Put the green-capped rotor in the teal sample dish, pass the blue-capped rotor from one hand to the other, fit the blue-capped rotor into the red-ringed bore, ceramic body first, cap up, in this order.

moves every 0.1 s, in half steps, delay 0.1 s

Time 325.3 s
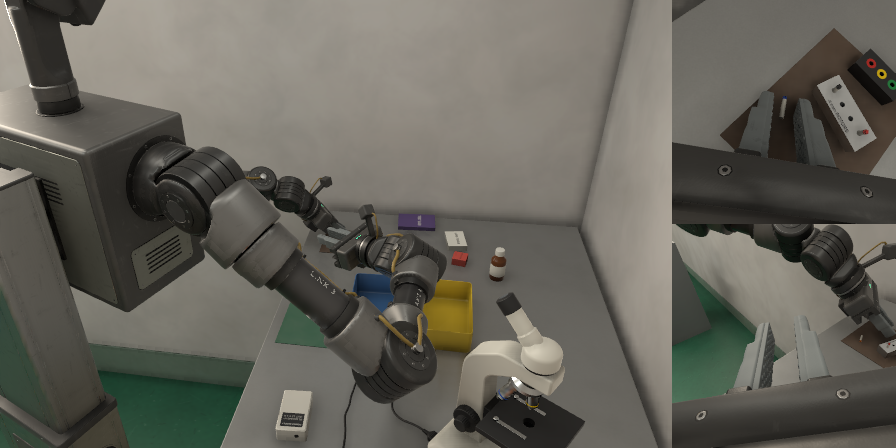C531 R486664518433518572571484569020e515652407 L498705590565570529540500408020e392646552

hold
hold
L502502499
hold
hold
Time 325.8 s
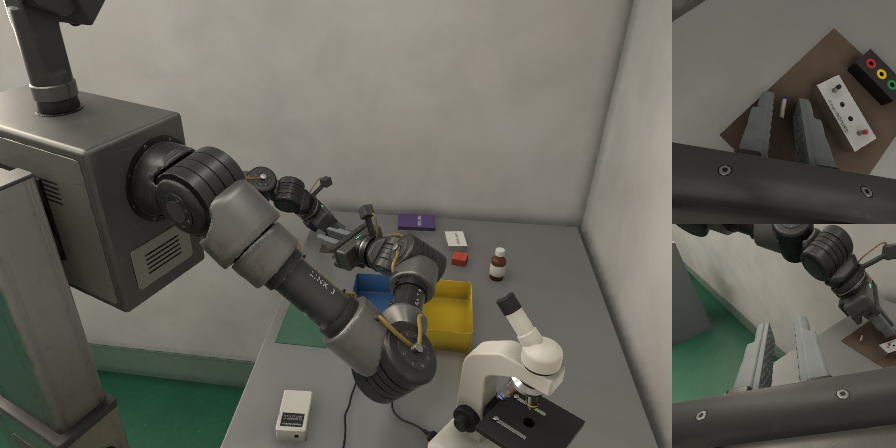C531 R486664518433518572571484569020e515652407 L498705590565570529540500409020e392646552

L502502499500502500480
hold
hold
hold
hold
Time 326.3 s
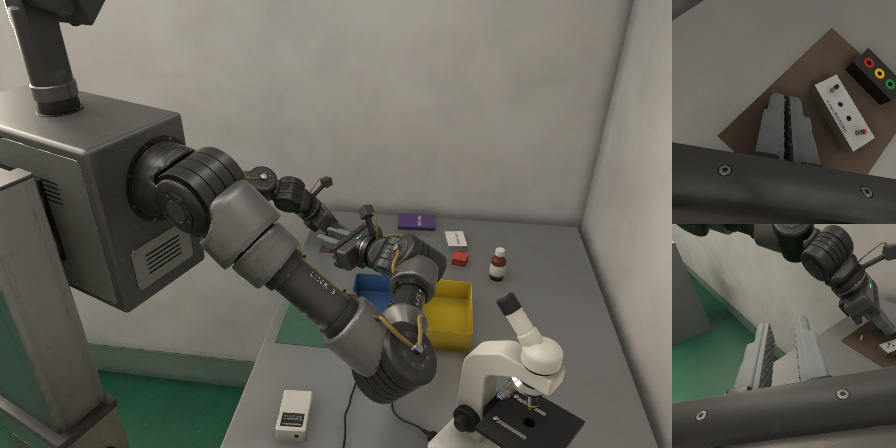C531 R486664518433518572571484569020e515652407 L499705589565570528540500408003e392645552

hold
hold
L500486500
L499468498e488506508
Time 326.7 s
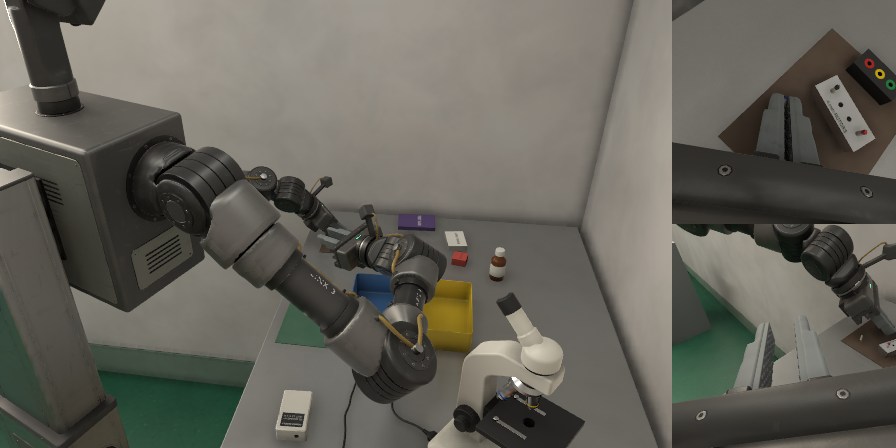C531 R486664518433518572571484569020e515652407 L499705589565570528540500408003e392645552

L497442484500508496500e469514518
L489428466500520491500e452522524
L480426437502538484500e434530528
L471430412504554479500e424534526
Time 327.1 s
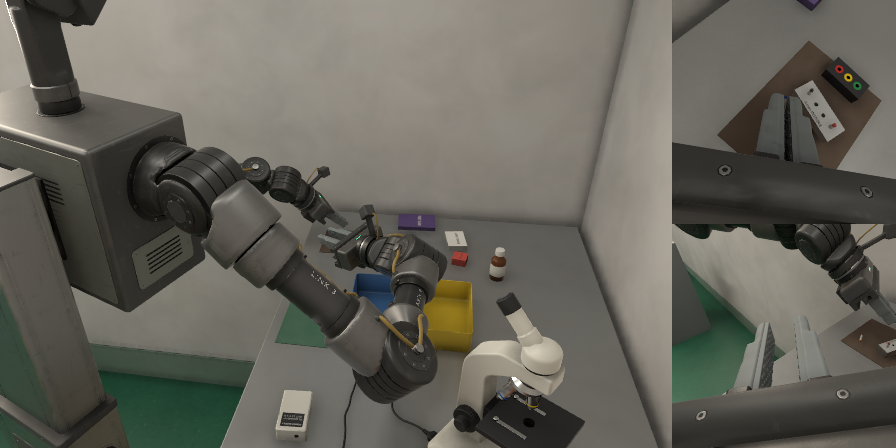C531 R486664518433518572571484569020e515652407 L497695585569568524532500405003e387648554

L465438393502562475500
L465440389502564475500
L464440387504566474500
L462442388504566474500
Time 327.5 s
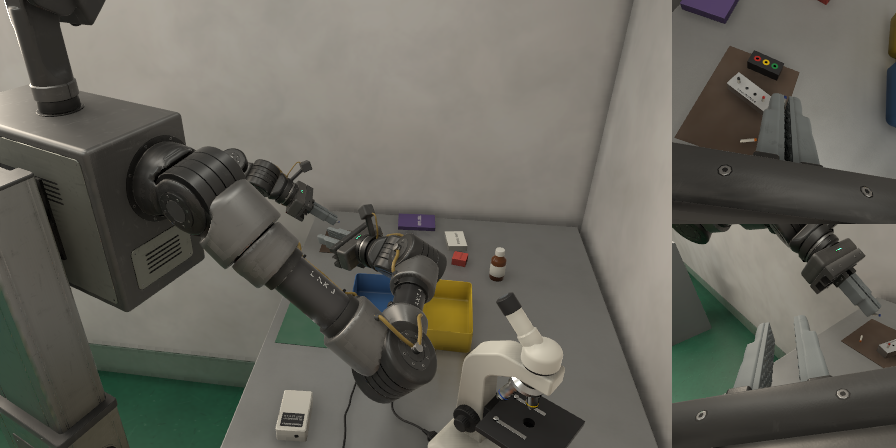C531 R486664518433518572571484569020e515652407 L491683566583556496494500400003e373654559

L460440387503566472500
L458440387501566473500e482496515
L455440386502566475500
L459442389502562475500
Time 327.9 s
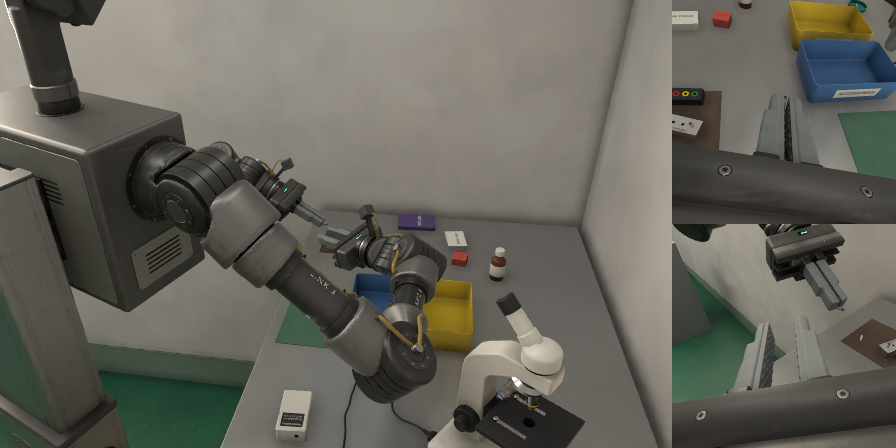C531 R486664518433518572571484569020e515652407 L484672545582542462455507411003e367654562

L474456398502552479500
L492474409502542484500
L510490434500526491500
L517502459500512496500
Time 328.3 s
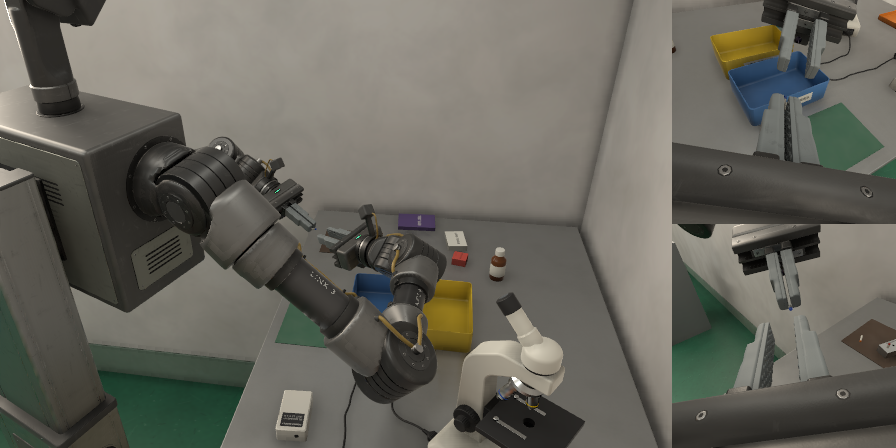C531 R486664518433518572571484569020e515652407 L480664526571533438431516430003e369652564

L514506483
hold
hold
L498498501
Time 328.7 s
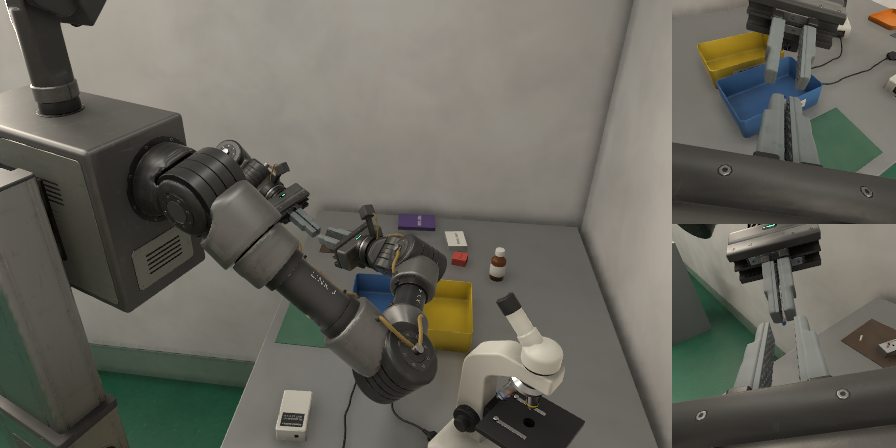C531 R486664518433518572571484569020e515652407 L482665523569533436429516432003e373651562

hold
R497502503
R491506509500502500500
R487510515
R485510516
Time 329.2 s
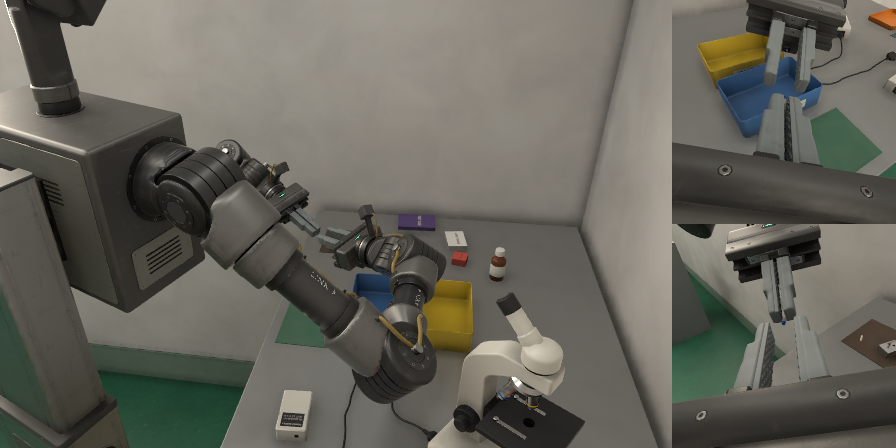C531 R486664519434518573571484569020e514653407 L482665523569533436429516432003e373651562

R489508514
R491506509
R494504507
hold
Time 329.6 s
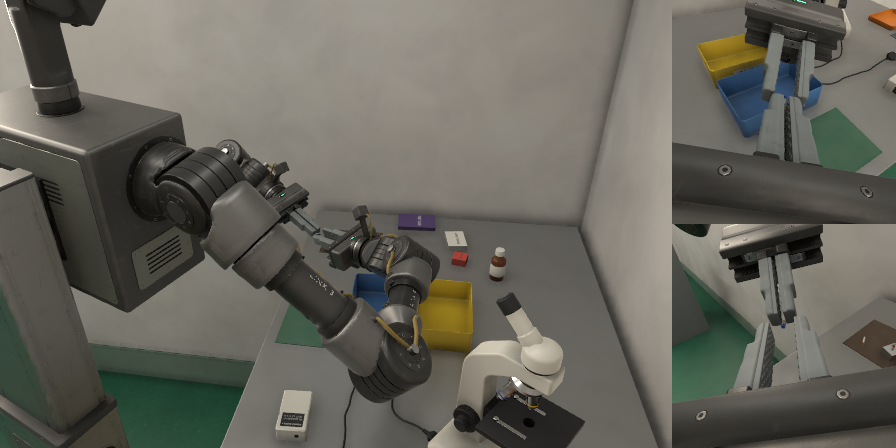C531 R483666521434518573571484568020e513655410 L482665523569533436429516432003e373651562

hold
hold
R500500500500500500480
hold
hold
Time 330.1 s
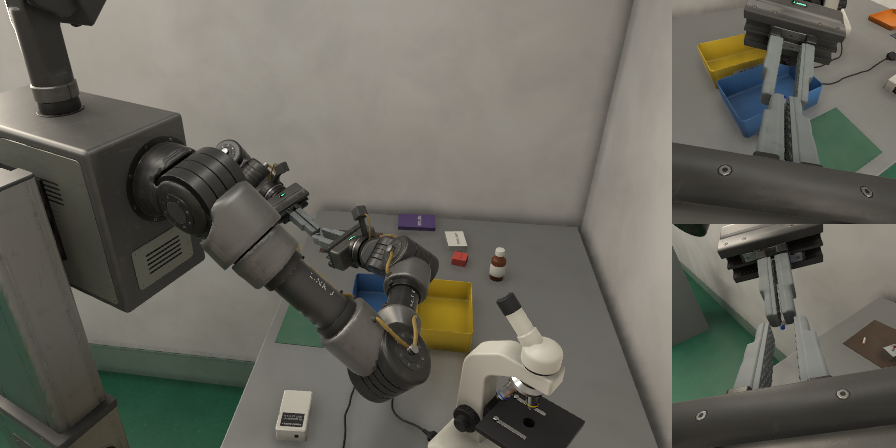C531 R483666522434518573571484568020e513655410 L482665523569533436429516432003e373651562

hold
hold
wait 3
L500500500500500500517
hold
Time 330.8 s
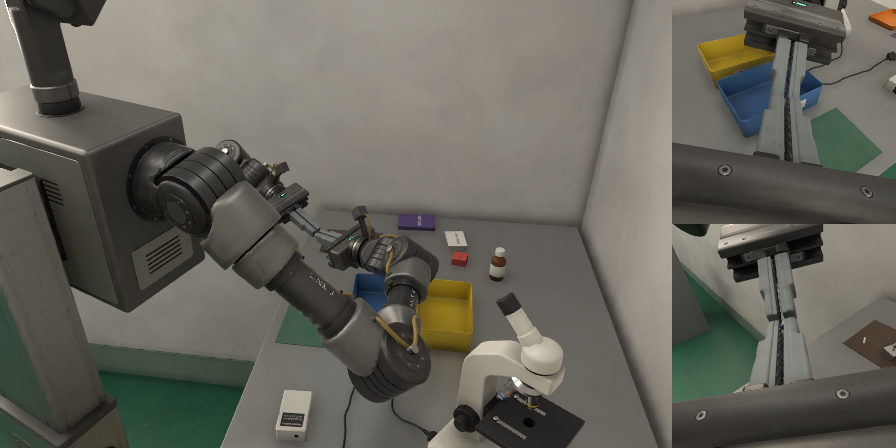C531 R483666522434518573571484568003e513655410 L482665523569533436429516432003e373651562

hold
hold
hold
hold
L494502505
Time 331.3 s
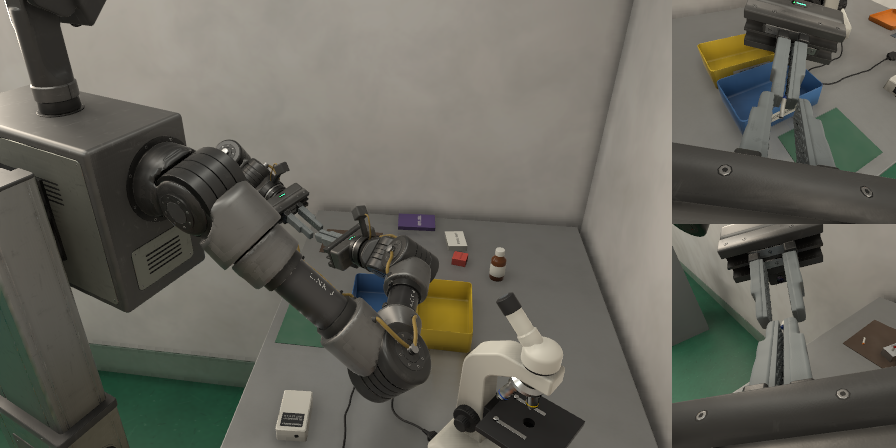C531 R483666522434518573571484568003e513655410 L482665523569533436429516432020e373651562

L483504516
R502500504499504498500 L467498535
R509502509497512499500 L450482549
R515508528493524503500 L439468558e449490532
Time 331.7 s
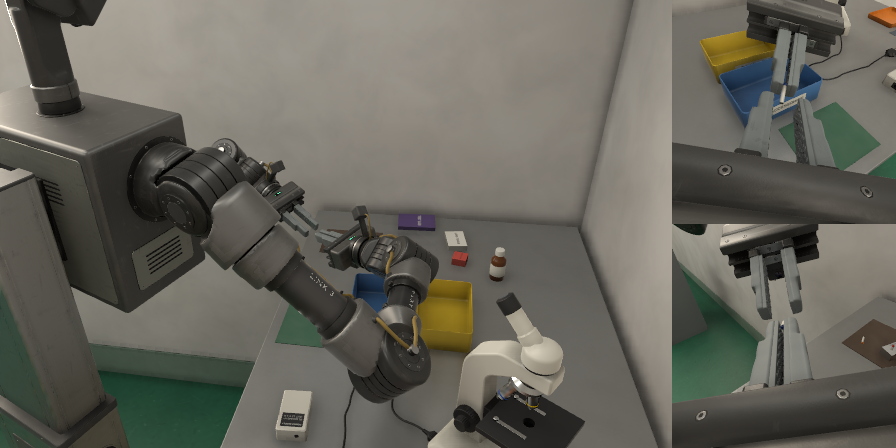C531 R483666522435519574572483567003e513655410 L478665527570533436429516431020e370651564

R518522555487540506500 L436462557
R522534582482554508500 L445466549
R526542596479562507500 L461474535
R532542600475566507500 L477484521
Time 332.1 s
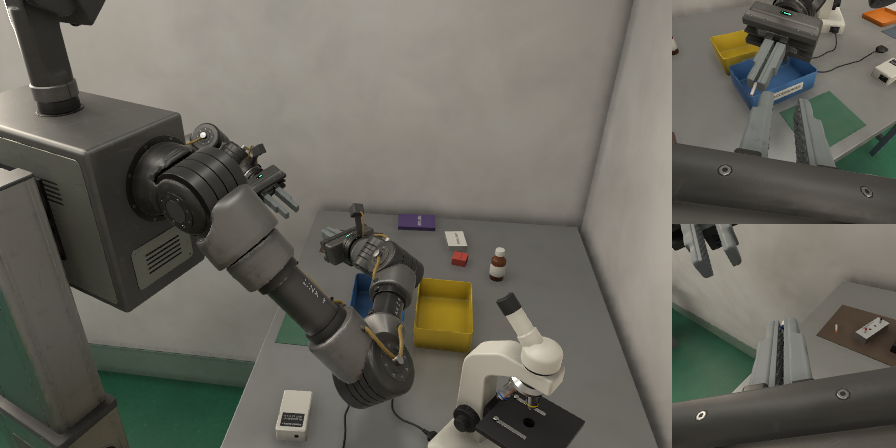C531 R487671533456524587588492547003e507661412 L467658537570533436429517431020e360649570

R536542595472568506500 L490494511
R542538589467566509500e442548590
R548536577464564508500 L500500500
R554532570460560509500
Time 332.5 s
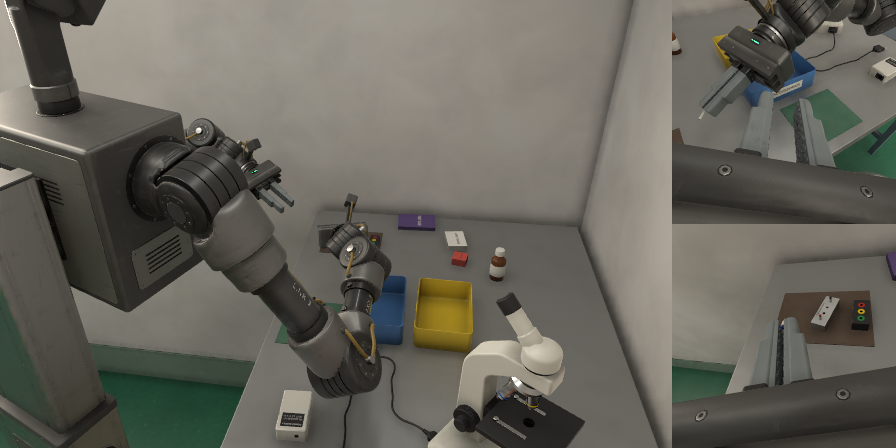C531 R494678551493539592600502507003e496671425 L465657539569533436429517432020e358647572

R557532564454558510500
R561528558452556511500e488484639
R564524554452554511500e483474648
R555530550456548509500
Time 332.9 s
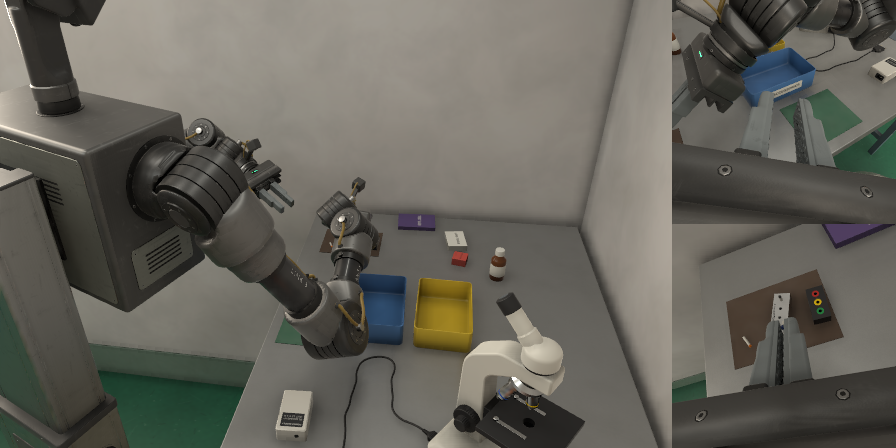C531 R505685563521564574595505469003e492672448 L465657539569533436429516432020e358647571

R547542547462542508500
R535550535474530505500
R524546520
R512530508
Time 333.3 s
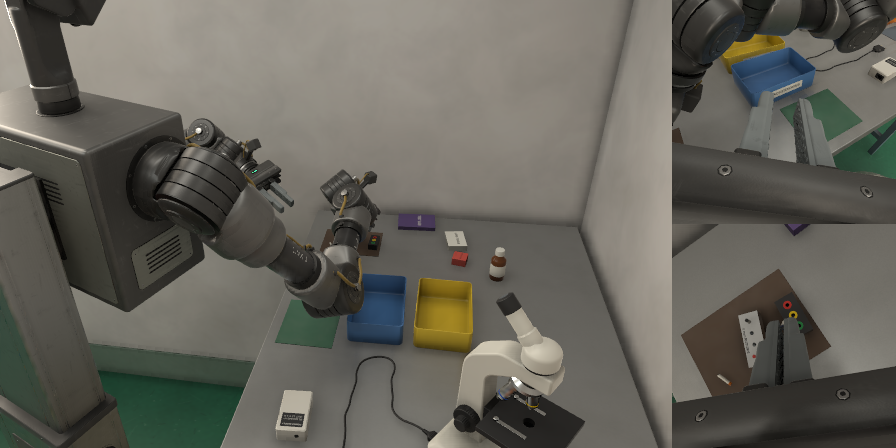C531 R514693571532579551584500446003e491665469 L465657539569532436429516431020e358648572

R504514500500500500500
hold
R498500501
hold
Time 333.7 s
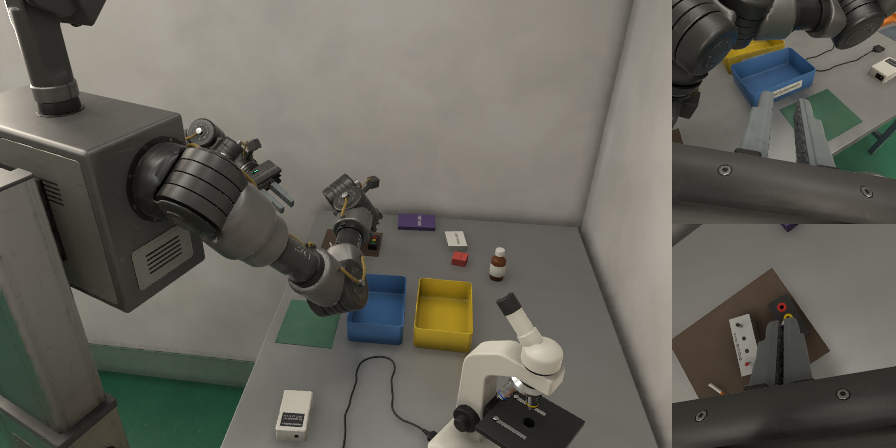C531 R515695572533580551584500446003e493664470 L465657539569533436429517432020e358648572

R501502502
R506506508
R509510516
R513514523
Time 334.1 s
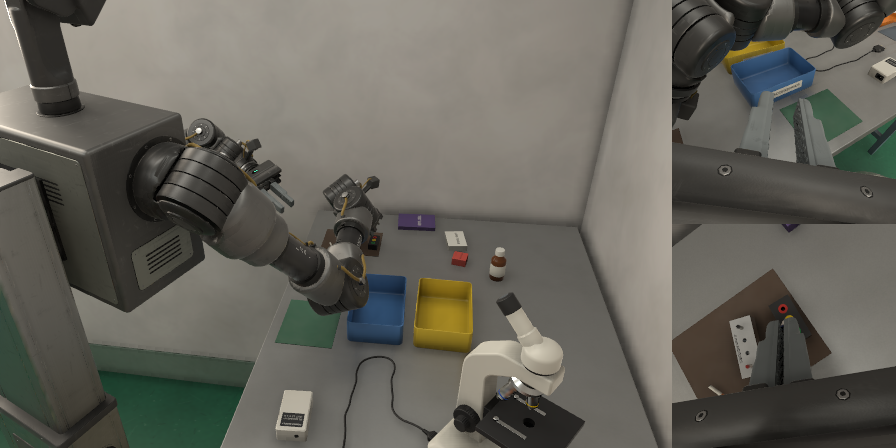C531 R515696573533580551584500446003e493663470 L465657539569533436429516432020e358648572

R512516521
R509516516
R505514506
R501512502
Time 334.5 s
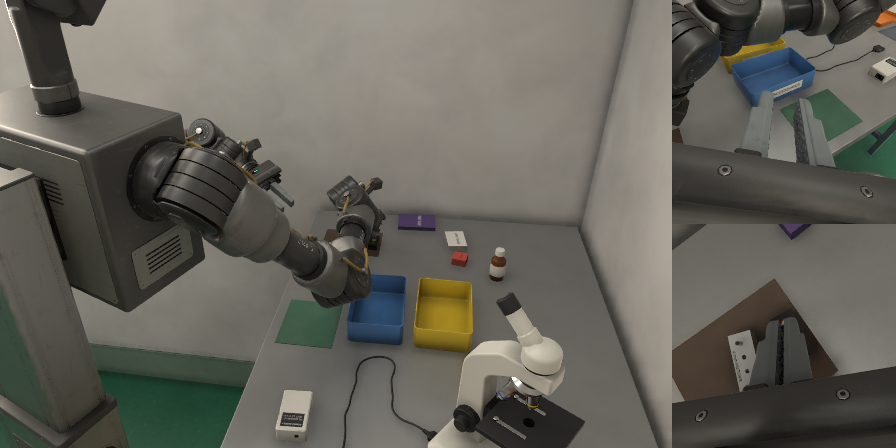C531 R517699576533580551584500446003e495661473 L465657539569533436429516432020e358648572

R500508500
hold
R497504499
R497504497496498502500
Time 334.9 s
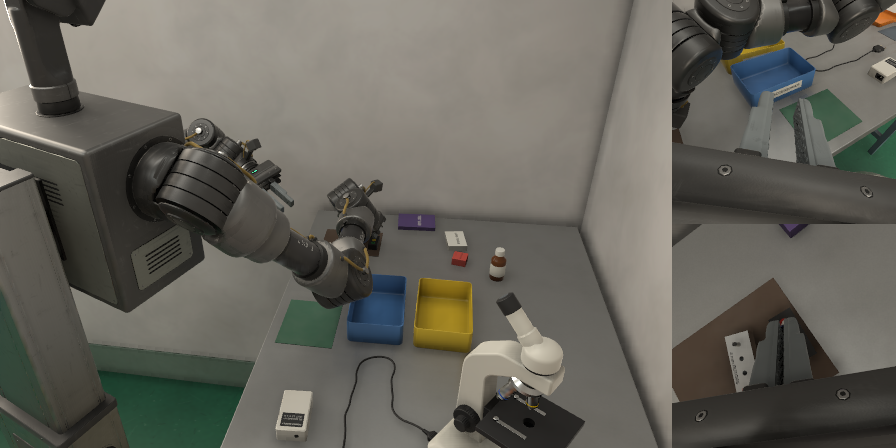C531 R517700576533579551584500446003e495660473 L465657539569533436429517432020e358648572

R497504499491498504500
R500502500481500511500
R503502503471502518500
R504502505466502522500
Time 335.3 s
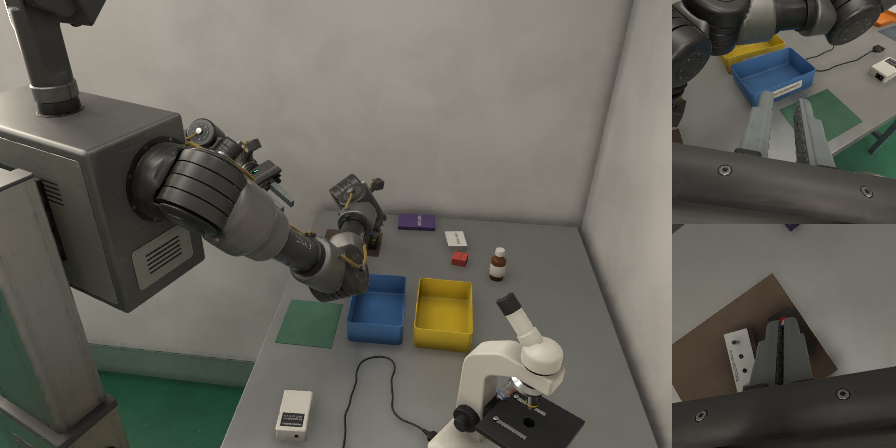C531 R517700576529585545584500446003e494660476 L465657539569533436429517432020e358648572

R502504505466500522500
R502504504470498520500
R501504502476500515500
R501504502486500508500
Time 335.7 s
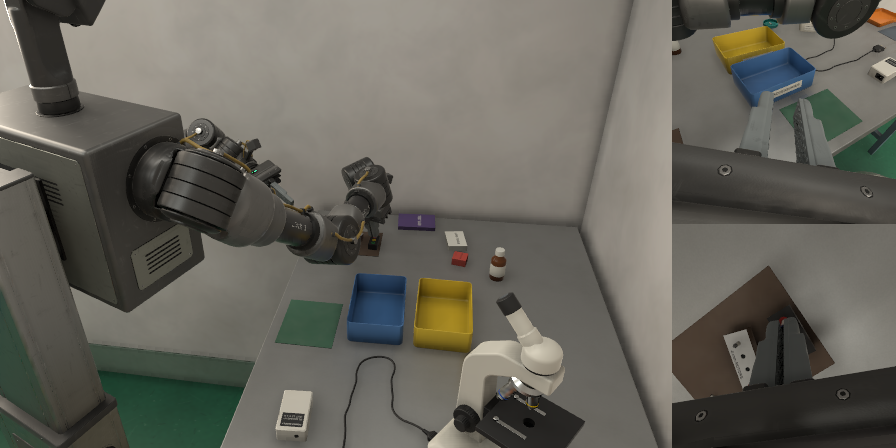C531 R518701577516595526584500446003e490650491 L465657539569533436429517432020e358648572

hold
hold
hold
hold
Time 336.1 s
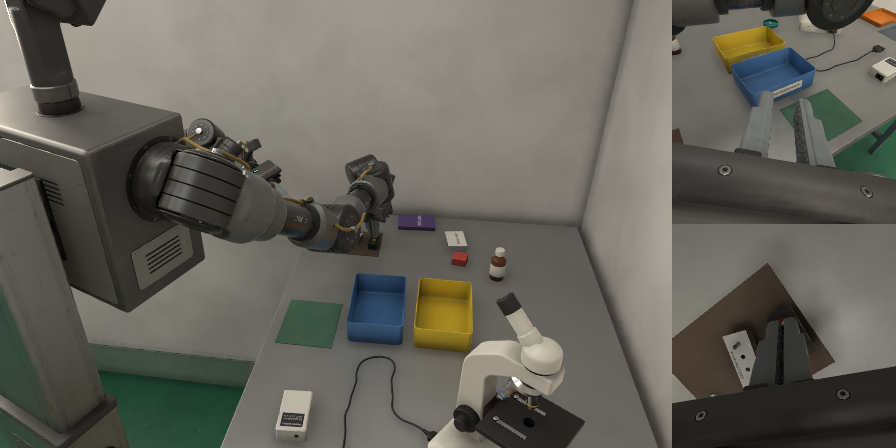C531 R518701577514597522584500446003e490645495 L465657539569533436429516432020e358648572

R500502500
R500506500
R500508500
R499508498
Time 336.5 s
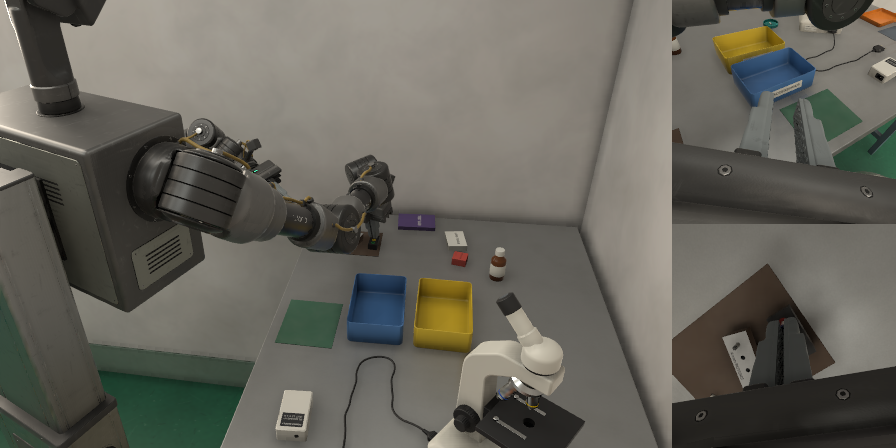C531 R518701577515596522584500446003e490645495 L465657539569533436429516432020e358648572

hold
R499508498498500501517
hold
hold
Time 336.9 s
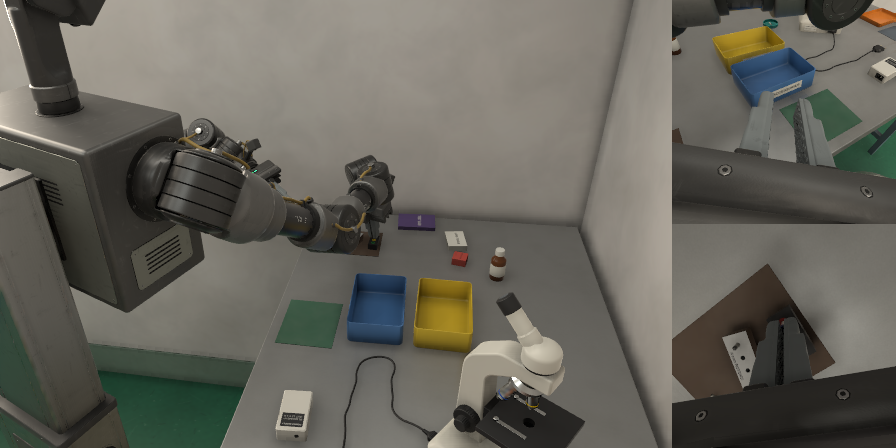C531 R518702577515596522584500446003e490645495 L465657539569533436429517432020e358648572

hold
hold
hold
R500496500
R500484500
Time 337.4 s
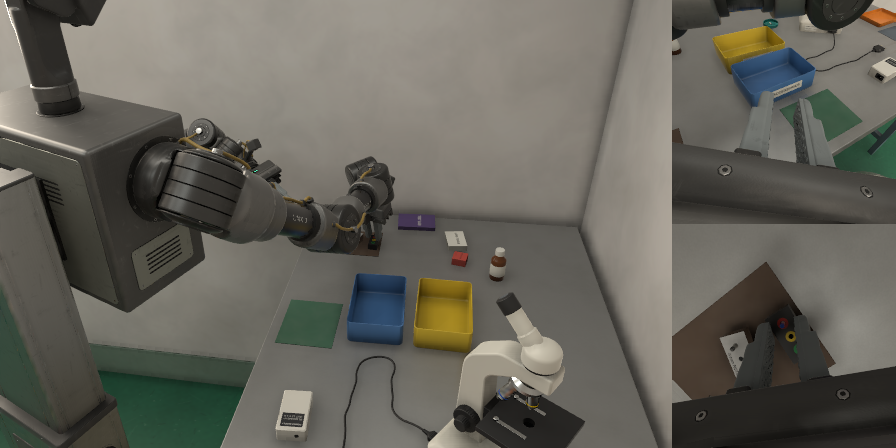C531 R518703577514597522584500446020e490645495 L465657539569533436429516432020e358648572

R498470501502500499500e491510495
R492460493510500493500e483536477
R486458480521500488500
R483462468529500481500
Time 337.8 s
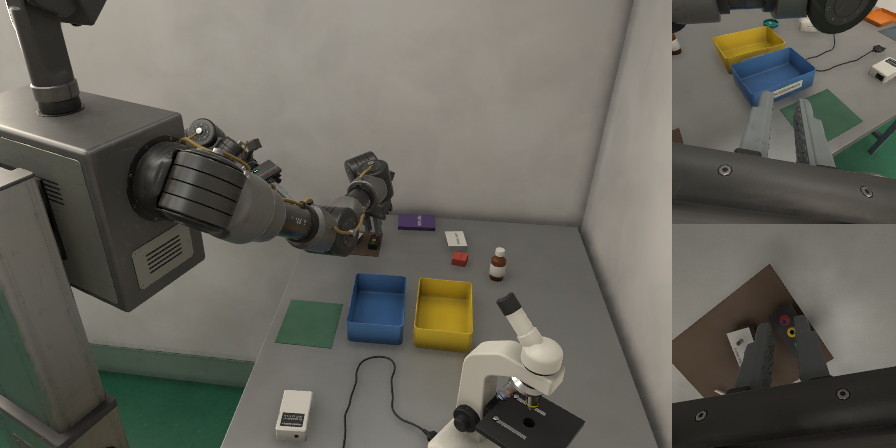C531 R517698577515596524584500446020e489648494 L465657539569533436429516432020e358647572

R484466464532500479500
R481472467530500480500
R482474471528500483500
R484482479521500488500
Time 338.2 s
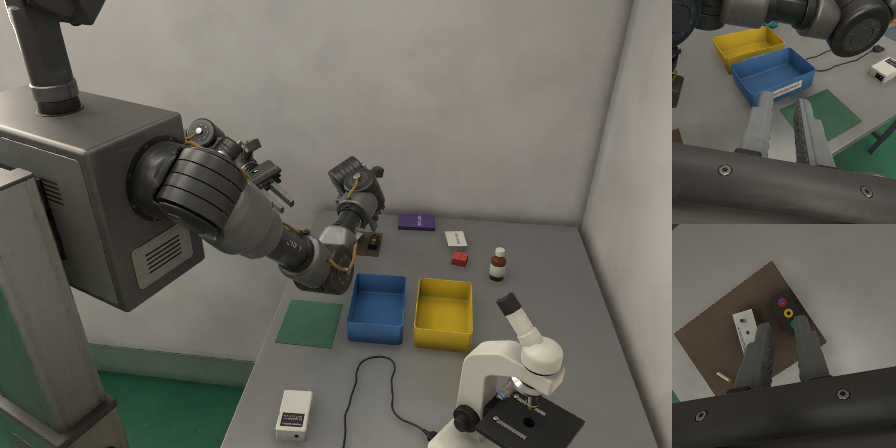C531 R514691571527587542584499446020e487661479 L465657539569533436429516432020e358647571

R489488485514500492500
hold
R497498497504500498500
hold
